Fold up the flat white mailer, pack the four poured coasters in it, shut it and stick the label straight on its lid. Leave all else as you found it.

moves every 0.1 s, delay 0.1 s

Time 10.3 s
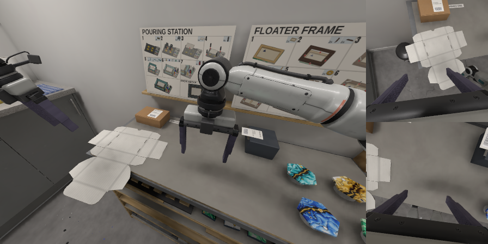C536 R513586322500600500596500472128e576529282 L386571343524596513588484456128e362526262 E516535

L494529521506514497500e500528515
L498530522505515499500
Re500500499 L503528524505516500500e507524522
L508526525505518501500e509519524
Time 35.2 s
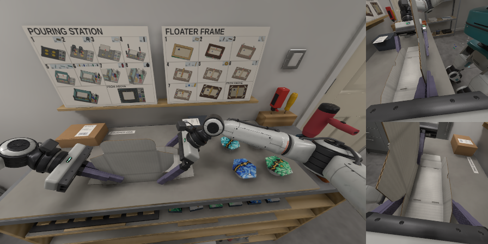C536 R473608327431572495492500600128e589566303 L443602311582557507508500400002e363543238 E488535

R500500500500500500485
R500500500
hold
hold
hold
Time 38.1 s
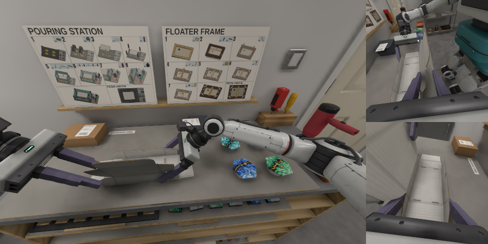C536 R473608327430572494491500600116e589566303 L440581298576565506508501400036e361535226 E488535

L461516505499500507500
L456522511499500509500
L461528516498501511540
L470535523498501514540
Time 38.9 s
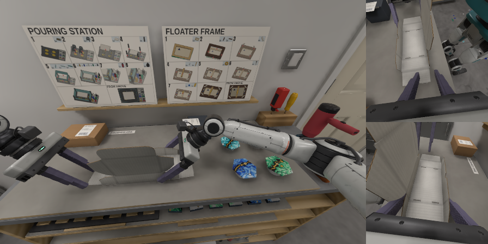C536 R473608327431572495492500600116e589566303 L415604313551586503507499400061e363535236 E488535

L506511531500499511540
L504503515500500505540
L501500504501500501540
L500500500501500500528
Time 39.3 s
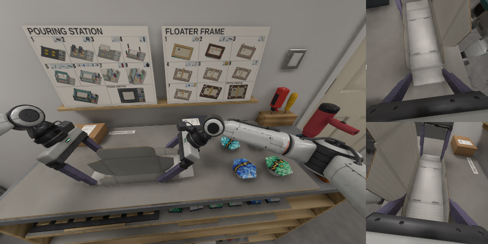C536 R473608327431572495492500600116e589566303 L416608323541591502507499400111e369533250 E488535

hold
hold
L507500501
L518501502500500501500
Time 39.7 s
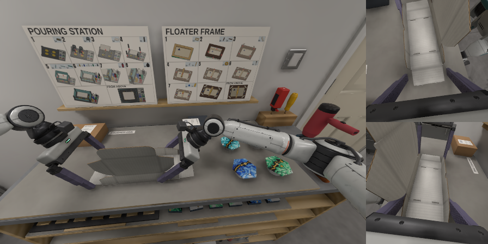C536 R473608327431572495492500600116e589566303 L416608323541591503507500400128e369533250 E488535

L526501502500500503500
L528501502
L522500502500500502500
Le504495505
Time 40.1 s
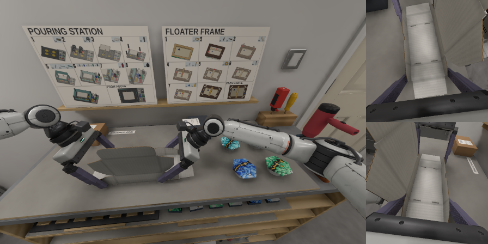C536 R473608327431572495492500600116e589566303 L427608324538593503507500400128e371532254 E488535

hold
L500501500
L500501500500500499460
L500500500500500500460
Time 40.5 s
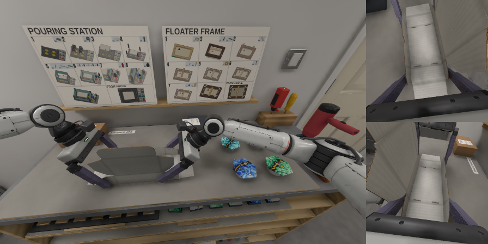C536 R473608327431572495492500600116e589566303 L428608324537593503507500400128e372530255 E488535

L500500500500499500460
hold
L500501500499500500460
L499500500499501500490
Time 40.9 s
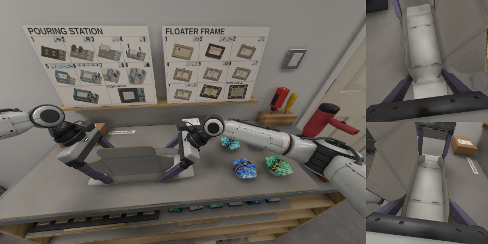C536 R473608327431572495492500600116e589566303 L428608324537593503508500400089e372531255 E488535

L500500500500500500490
L500500500500500500490
L500500500500500500490
L501500500500500500490
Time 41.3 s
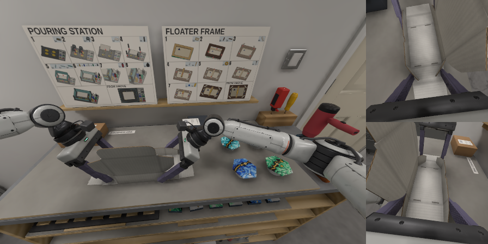C536 R473608327431572495492500600116e589566303 L428608324537593503507500400088e372531255 E488535

L501500500500500500490
L500500500500500500481
hold
hold
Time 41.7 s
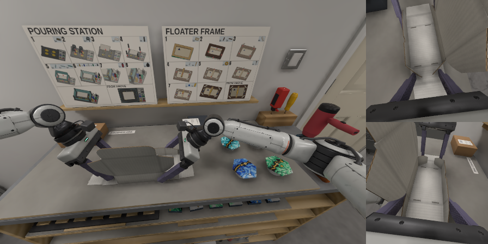C536 R473608327431572495492500600116e589566303 L428608324537593503508500400062e372531255 E488535

hold
hold
L506500501500500496500
L516500502501500489500
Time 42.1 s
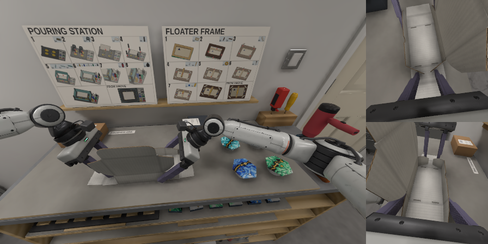C536 R473608327431572495492500600116e589566303 L428608324538593503508500400050e372531255 E488535

L523499502501500484500
L525498502501500482500
L520498502501500486531
L510499501
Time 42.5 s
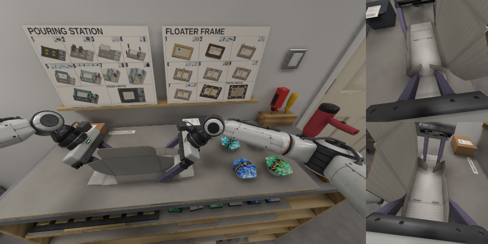C536 R473608327431572495492500600116e589566303 L438608325557582504507499400050e371537254 E488535

hold
hold
hold
hold
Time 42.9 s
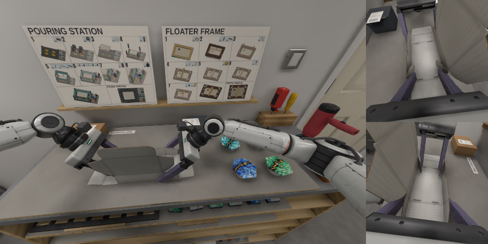C536 R473608327431572495493500600116e589566303 L439607325560580504507500400080e371538254 E488535

hold
hold
L493501500500500504500e500493499
L482500499500500511500e502485502
L473499498499500516500e502480500
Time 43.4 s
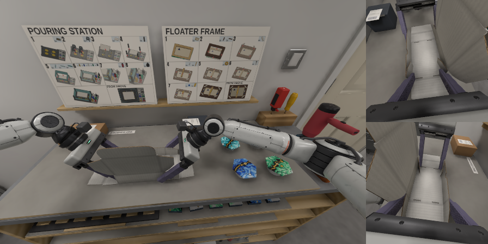C536 R473608327431572495493500600116e589566303 L437608325556583504507500400081e371537254 E488535

L466499497498500518500
L464499497498500519540
L464499498499500519540
L469501497499500519540
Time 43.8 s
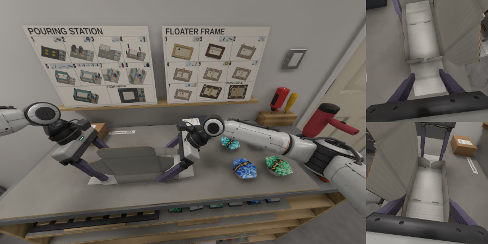C536 R473608327431572495493500600116e589566303 L423607324532595502507500400081e372530254 E488535

L476503498498500519540
L485503499498500515538
hold
hold
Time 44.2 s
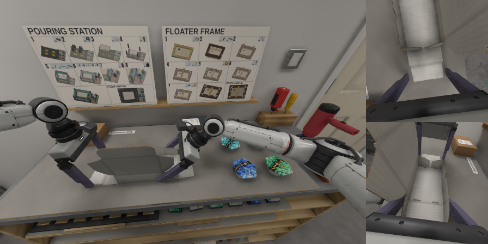C536 R473608327431572495493500600116e589566303 L414608323509600500507500400121e374525257 E488535

L500500500
hold
hold
L500503500500500503500
L500509500500500507500e508494509
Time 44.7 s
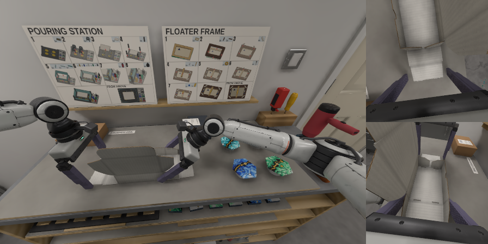C536 R473608327431572495493500600116e589566303 L413608323508600500508500400128e375525257 E488535

R500500500 L501509500500500508470
L500504501
hold
hold
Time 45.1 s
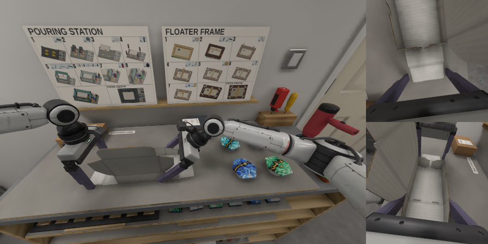C536 R473608327431572495492500600116e589566303 L413610323500600500507500400111e377523260 E488535

hold
hold
hold
L500502500500500500490
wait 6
L500498501
L500493501
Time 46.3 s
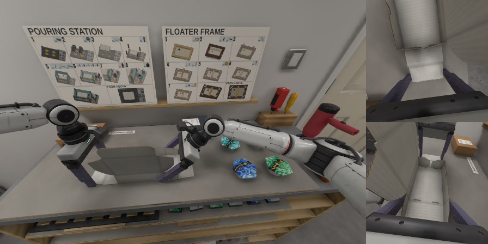C536 R473608327431572495493500600116e589566303 L413610323500600500507500400106e377523260 E488535

L501487501
L503483500
L507481500
L510480501
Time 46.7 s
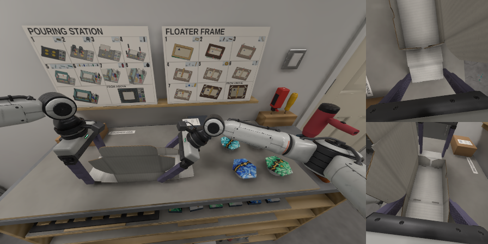C536 R473608327431572495493500600116e589566303 L414605323499600500507500400106e378521260 E488535

L513482501
L514485501
L513488501
L511491501500500499522
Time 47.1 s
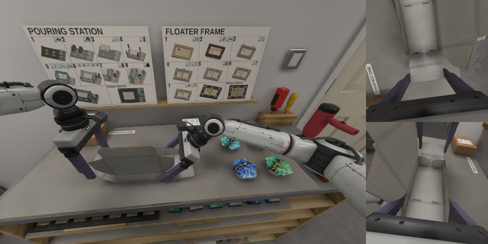C536 R473608327431572495493500600116e589566303 L419597323499600500508500400106e379518260 E488535

L507496501
Le502496500
hold
hold
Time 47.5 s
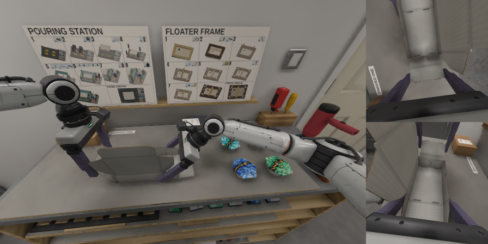C536 R473608327431572495493500600116e589566303 L421595324500600500508500400111e381516261 E488535

hold
L497500500500501500500
L486499500500508500500
L474498500500515500500
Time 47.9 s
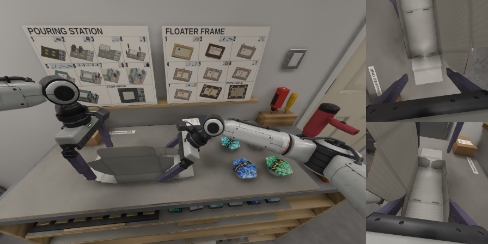C536 R473608327431572495492500600116e589566303 L420595324500600500505500400128e381516261 E488535

L468498499500518500500
L467497499500518500500
L467497499500518500500
L470498500500521500460e492502489
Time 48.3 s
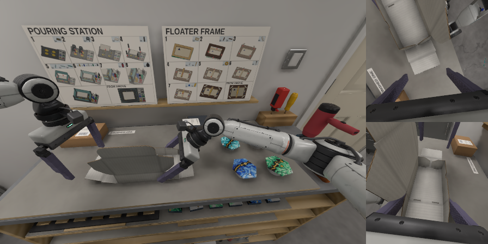C536 R473608327431572495492500600116e589566303 L406594323500600500479500402128e376519256 E488535

L481499500500532500460e496501494
L494499500500544501460e498503498
L500500500500549501500e499504500
L501500500500550500460
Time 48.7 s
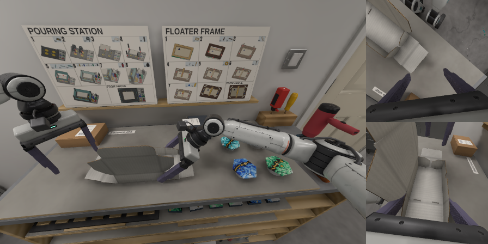C536 R473608327431572495492500600116e589566303 L400594323500600500431500427099e373521253 E488535

L500500500500551500460
L499503500500548499470e498504499
L496520500501529496500
L493535500501510493500
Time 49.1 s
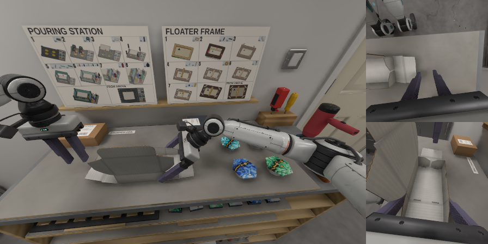C536 R473608327431572495492500600116e589566303 L400595323501600500401501489040e373523253 E488535

L499535500501502492500
L509522501501500492500
L520498502501499493500
L526478502501499494500e503490502
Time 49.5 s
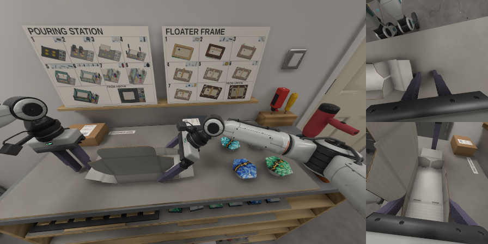C536 R473608327431572495492500600116e589566303 L401607323513599500401513493040e370530252 E488535

L532470502501500496500
L537472502
L538476502
L537480503
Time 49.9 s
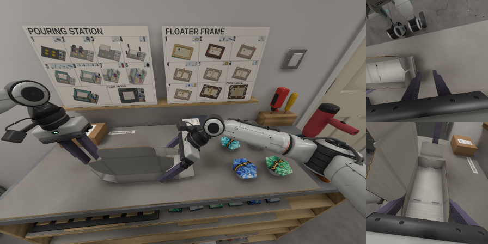C536 R473608327431572495493500600116e589566303 L415595324517598502402517493040e372526254 E488535

L536488503e514490516
L535496503e514491515
L531505502
L526513502
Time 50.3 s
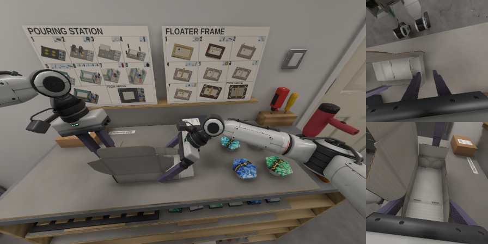C536 R473608327431572495493500600116e589566303 L430591326517599502402517493040e378521260 E488535

L521519501
R499500500500500500504 L516522501
L508526501
L502528500499500501485e503509506
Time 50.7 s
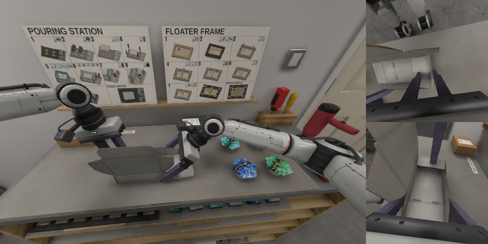C536 R473608327431572495492500600116e589566303 L438599326517599502402517493040e382524265 E488535

L497524500499500506500e508500508
L494516500499500512474e514495512
L494506500500500512500
L493500500500500509500
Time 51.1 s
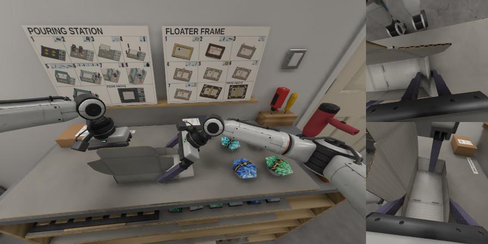C536 R473608327431572495492500600120e589566303 L437608326506600500400506493033e385525269 E488535

hold
hold
L499501500500500501500
L500501500500500501492
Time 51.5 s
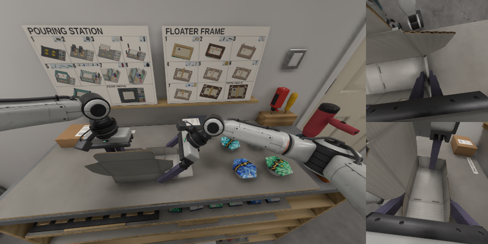C536 R473608327431572495492500600120e589566303 L436607326501600500400501492016e387523271 E488535

L500500500500500501492
L500500500500500500495
hold
hold
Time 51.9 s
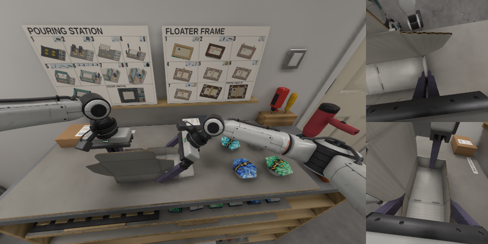C536 R473608327431572495492500600120e589566303 L436608326500600500400500492006e388523271 E488535

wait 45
L501502500500501500500
L500506499
L500510499
L500514499
R500501500500500500508 L500516499
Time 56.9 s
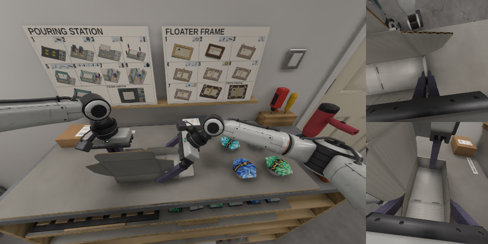C535 R473608327431572495492500600120e589566303 L436608326500600501400500492007e387524271 E488535

L500516499
L500514499
hold
hold
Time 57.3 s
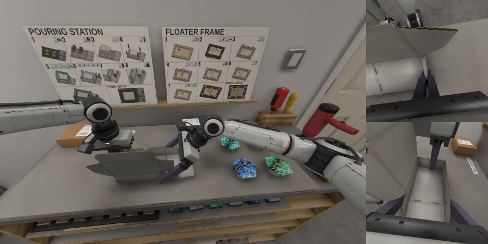C535 R473608327431572495493500600125e589566304 L436610327500600501400500492007e387525272 E488535

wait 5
R499501502
hold
R499501502
hold
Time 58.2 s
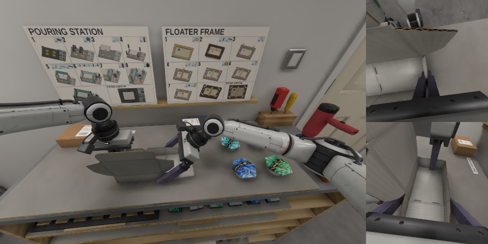C535 R473608328431572495492500600128e589566304 L436610327500600501400500492006e387525272 E488535

hold
R511500502500500494500 L499508499
R523500503500500488500 L499504499
R527499503501500486500 L500503499
R525499502501500487500
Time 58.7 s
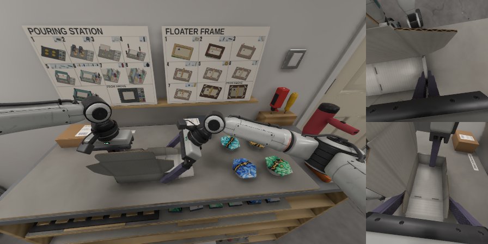C536 R478608328437578495493500600128e590563304 L436610326500600501400500492006e387525271 E488535

R516499502500500492500 L500503499
R506500501500500497500
hold
R499501500500500500460
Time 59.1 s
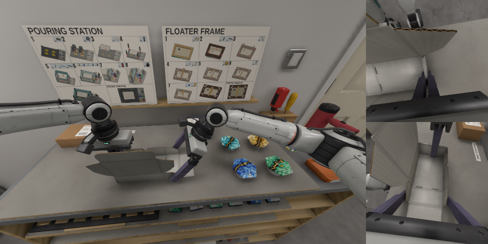C536 R485607329447585496493500600128e590559305 L436610326500600501400500492006e387525271 E488535

R499501500500500500460
R500500500500500500460
R500500500
hold
R500500500500500500460
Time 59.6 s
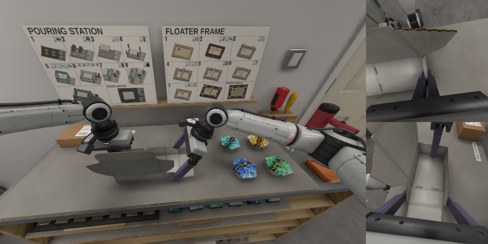C536 R485607328447585496493500600112e590559305 L436610326500600501400500492006e387525271 E488535

R500500500500500500460
hold
hold
hold
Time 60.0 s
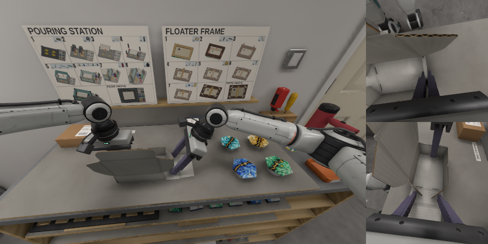C536 R485607328447585496493500600059e590559305 L436610326500600501400500493006e387525271 E488535

R498501500
R489501499499500502500
R479500499499500505500
R475500499500500506500
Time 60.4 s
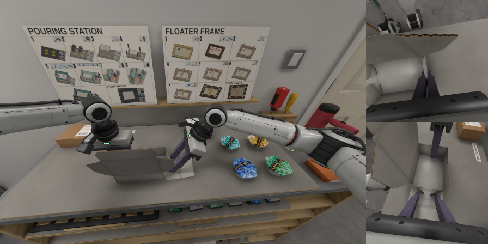C536 R483607328446584496493500600051e589560305 L436610326500600501400500493006e387525271 E488535

R477500498500500506530
R486500499
R495500500
hold
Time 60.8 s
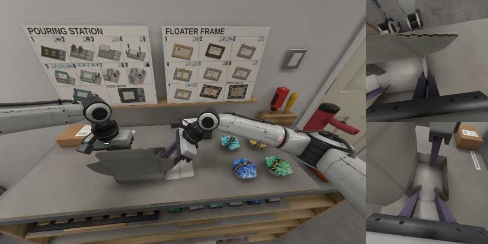C536 R474607328440580495493500600063e585563306 L436610326500600501400500493006e387525271 E488535

hold
hold
R502500500500500499500
R512500501501500492500
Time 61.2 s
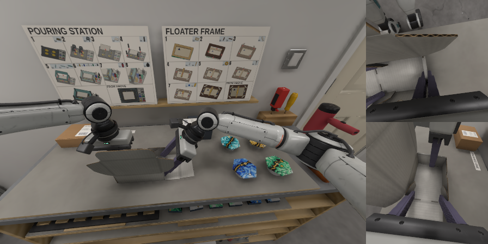C536 R474607328440580496493500600081e585563306 L436610326500600501400500493006e387525271 E488535

R523500502501500485500
R531499503501500482500e497476507
R535499503501500482540
R536499503501500481540
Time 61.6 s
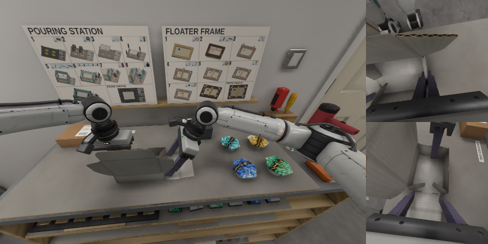C536 R483607328455589497493500600081e584556308 L436610326500600501400500493006e387525271 E488535

R534500503501500481540
R527502502501500481534
R519503501501500483518
R510502501501500489500
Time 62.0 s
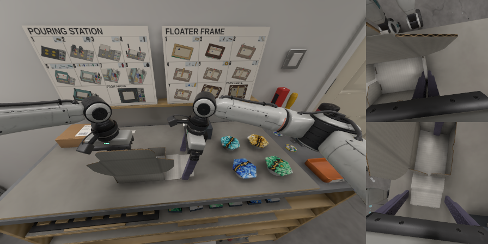C536 R497607329482598498493500600121e581549311 L436610326500600501400500493006e387525271 E488535

hold
hold
R500501500500499499500
R500506500500499495500
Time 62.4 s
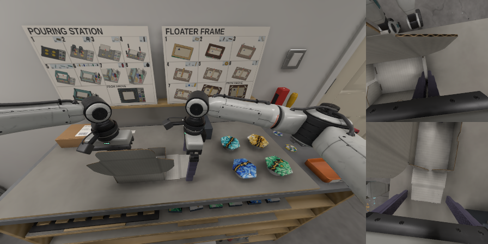C536 R499608330491600499493500600128e578547312 L436610326500600501400500493006e387525271 E488535

R500510501501500492500
R499508501501500494500
hold
hold
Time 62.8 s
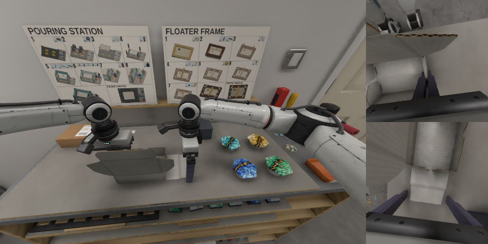C536 R499610330500600500492500600128e573547313 L436610326500600501400500493006e387525271 E488535

R500501500500501500470
hold
R500501500500500500500
hold
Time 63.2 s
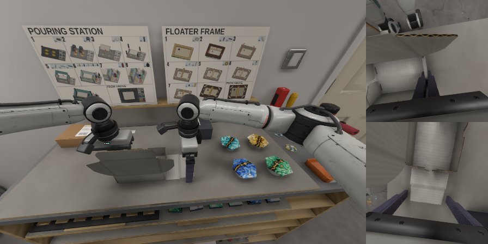C536 R499610330500600500493500600128e572547313 L436610326500600501400500493006e387525271 E488535

hold
hold
hold
hold
R500497501
